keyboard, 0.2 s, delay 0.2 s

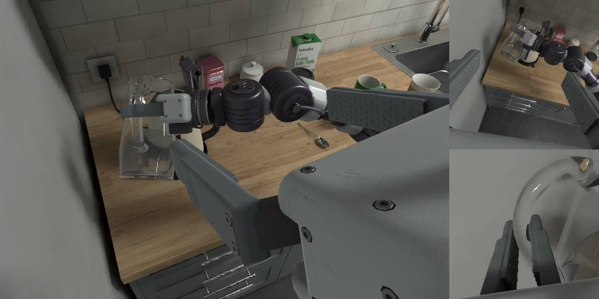R -177 400 445, -98 17 9, 18 65 74, 15. L 35 137 138, -39 51 77, 89 0 46, 104. Camera 747, 2 75 66, 100 -3 0

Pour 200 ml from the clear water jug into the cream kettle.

R> r4 w7 k3 x14
